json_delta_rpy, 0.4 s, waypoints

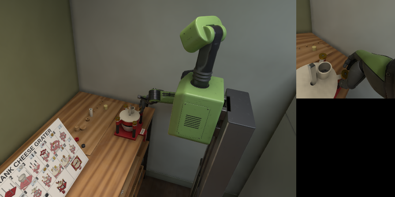R 364 -379 1000, 26 4 -97, 29 -96 3, 41, tips 15 19 124, 24 75 125, 6 75 125, -10 40 65. Base. Camera 75 717 1849, 18 -81 -56, -96 -28 9

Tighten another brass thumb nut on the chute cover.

{"arm": {"position": {"x": 0.6, "y": -0.1, "z": -0.5}, "rotation": {"roll": -2.2, "pitch": 6.8, "yaw": 2.8}, "grip": 0.31, "thumb": {"thumb_x": 1.0, "thumb_y": 6.5, "thumb_z": -0.5}, "index": {"index_x": 0.0, "index_y": -3.0, "index_z": 0.0}, "middle": {"middle_x": 0.0, "middle_y": -2.5, "middle_z": -0.5}, "ring": {"ring_x": -0.1, "ring_y": 0.5, "ring_z": -0.4}}}
